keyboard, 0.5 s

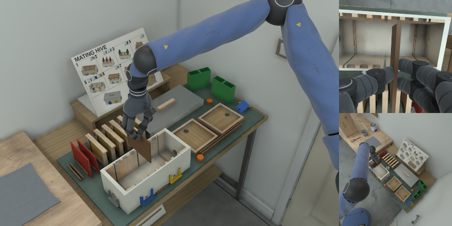R -128 900 903, -7 100 -6, -73 -9 -67, 1, tips 0 -12 176, 15 11 178, -15 11 178. Base. Camera 1189, -1 66 75, 100 1 0

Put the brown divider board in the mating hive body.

> d24 f10 s2 x1
